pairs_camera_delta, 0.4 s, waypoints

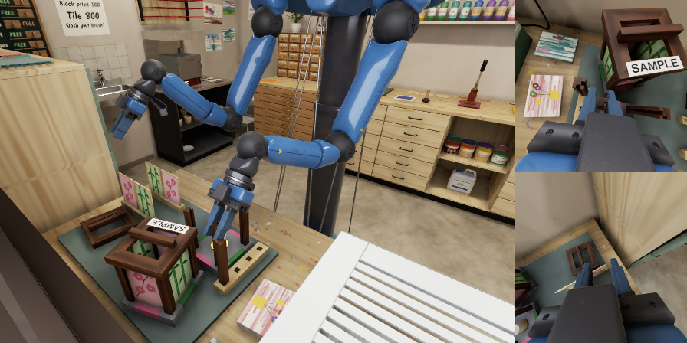R -445 -123 863, -55 83 8, -52 -42 74, 35. L -101 145 638, -39 92 -7, -79 -30 53, 21. Base. Camera 590, 0 -87 -49

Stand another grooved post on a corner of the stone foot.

L: position x=+0 y=+4 z=+2 rotation rx=+0.1 ry=+0.1 rz=-0.3 grip=+14 | base forward=+0 left=+0 turn_left=+0.0
